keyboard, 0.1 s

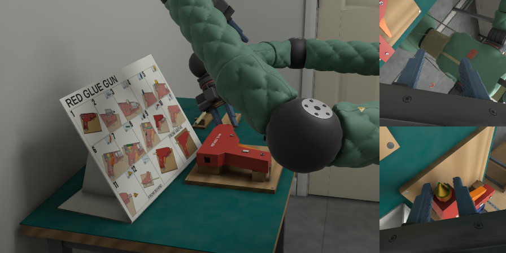R 92 535 1389, 30 73 -62, 81 -54 -24, 31. L 100 279 1248, 64 71 28, 66 -70 28, 50. Base. Camera 594, -1 36 93, 100 3 0

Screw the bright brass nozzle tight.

R> d1 i3 j10
